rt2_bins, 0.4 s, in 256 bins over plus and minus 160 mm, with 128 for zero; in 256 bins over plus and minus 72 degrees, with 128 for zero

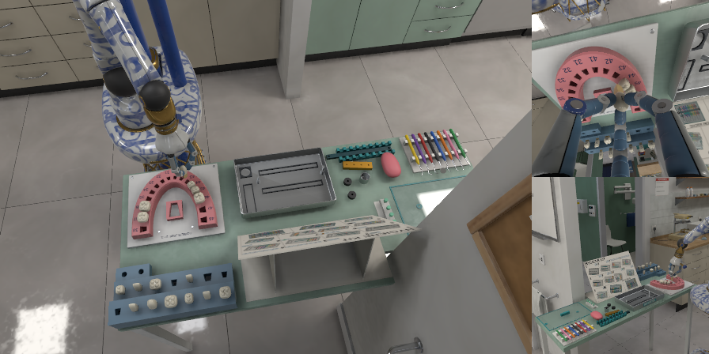R 358 132 124, 26 5 -96, 66 72 21, 14, tips 0 -15 146, 13 7 146, -13 8 146. Base. Camera 944 253 1030, -48 11 -87, 21 98 0

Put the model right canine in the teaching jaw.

0 127 127 111 128 128 128 255 128 128 128 128 128 128 128 128 128 128 128 128
